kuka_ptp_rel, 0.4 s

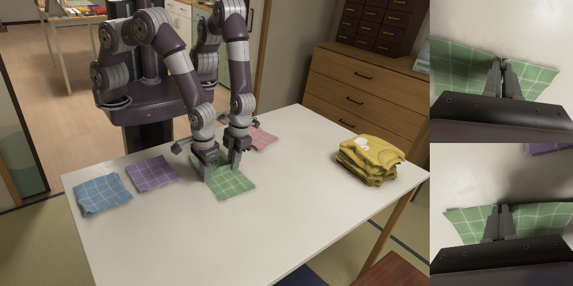R joints -21 29 29 89 9 30 -76, 441 -23 806, 0 8 -100, -100 0 0, 5. L joints -12 34 15 105 11 23 -87, 440 87 806, 3 -9 -100, 100 1 3, 10. Torso joints 626. Base. Camera 1063 -414 1420, -69 47 -56, 54 84 4

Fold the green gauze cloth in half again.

R: PTP_REL {A1 0.04, A2 -5.93, A3 -2.36, A4 2.00, A5 -2.35, A6 3.23, A7 2.12}
R: GRIP(6.3)
L: PTP_REL {A1 -0.11, A2 -6.16, A3 -2.50, A4 1.71, A5 -3.10, A6 3.88, A7 3.18}
L: GRIP(5.2)
